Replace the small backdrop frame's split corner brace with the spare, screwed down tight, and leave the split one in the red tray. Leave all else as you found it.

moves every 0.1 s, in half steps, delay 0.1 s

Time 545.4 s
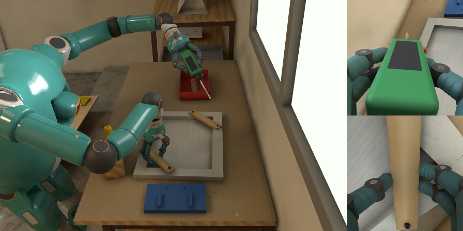C532 R475704514500600500423500436027t500478645i512522646m488521646e442651446 L510644572542557430410537476035t500527644i512474646m488474646e425626656

R500502496
R500506498
R500508500
R500508500
hold
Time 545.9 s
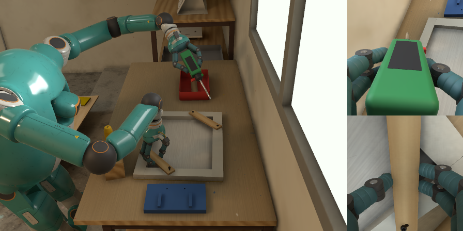C532 R475705513500600500423500436027t500478645i512522646m488521646e441651446 L509643572542557430410537476035t500527644i512474646m488474646e425626656

hold
R500500500
hold
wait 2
R500500500
hold
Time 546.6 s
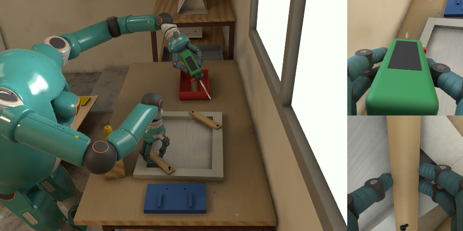C532 R475705514500600500423500436027t500478645i512522646m488521646e441651446 L509644572542557430410537476035t500527644i512474646m488474646e425626656

hold
Rt500516494i500489497m500487497
Rm500488497
Rt500507498i500495499m500494499
Rt500499500i500499500m500500499
Rt500498500i500501500m500501500
Rt500497500i500503500m500502500
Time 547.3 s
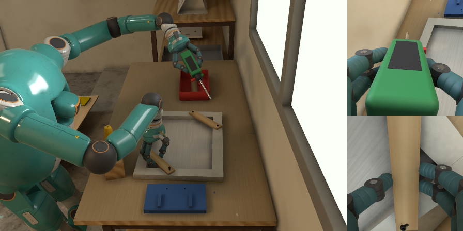C532 R475705514500600500423500436029t500477645i512523647m488522646e441651446 L509644572542557430410537476035t500527644i512474646m488474646e425626656

Rt500497500i500504500m500504500
Rt500495500i500505500m500505500
hold
Rt500497500m500503500
hold
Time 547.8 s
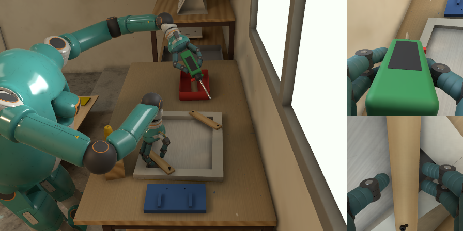C532 R475705513500600500423500436040t500471645i512528647m488528646e441651446 L509644572542557430410537476035t500527644i512474646m488474646e425626656

hold
R500490498
R502474496
R511460485
R520456467
